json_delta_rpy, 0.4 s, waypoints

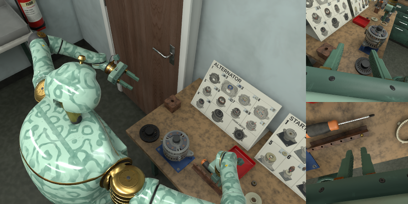R 408 -356 109, 0 -1 -100, -6 -100 1, 17. L 410 238 271, 35 -86 -37, -93 -37 -1, 54. Base. Camera -71 -521 1283, 38 47 -80, 76 -65 -3

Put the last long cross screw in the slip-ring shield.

{"right": {"position": {"x": 2.4, "y": -21.8, "z": -33.1}, "rotation": {"roll": -0.2, "pitch": -0.1, "yaw": 3.4}}, "left": {"position": {"x": 0.1, "y": 0.1, "z": 0.2}}}
